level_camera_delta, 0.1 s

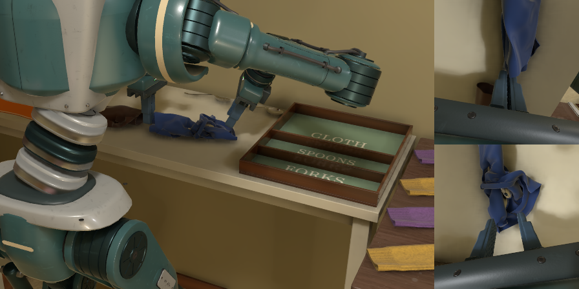R 41 662 1404, -42 88 20, 13 -16 98, 34. L -161 690 1453, -1 100 -1, -43 -1 -90, 2. Base. Camera 719, 0 46 89, 100 -1 0

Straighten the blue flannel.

R502502498498501497497 L500500500500500500498 B500500500
